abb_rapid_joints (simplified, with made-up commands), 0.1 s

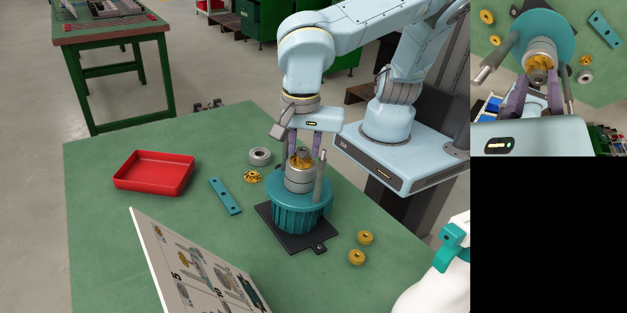R joints -49 40 -48 76 2 92 105, 589 216 1020, -1 0 -100, 74 -67 -1, 31. Torso joints 451. Camera 901 626 1364, -33 -74 -58, -90 43 -2
MoveAbsJ [-48.6,40.4,-48.2,75.9,2.4,92.2,105.1], v10, fine, tool0;
g_MoveTo 31.1;
Set_torso [451.5];

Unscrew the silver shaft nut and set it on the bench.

MoveAbsJ [-53.4,43.1,-58.2,78.2,8.3,94.5,127.2], v400, fine, tool0;
Set_torso [453.5];
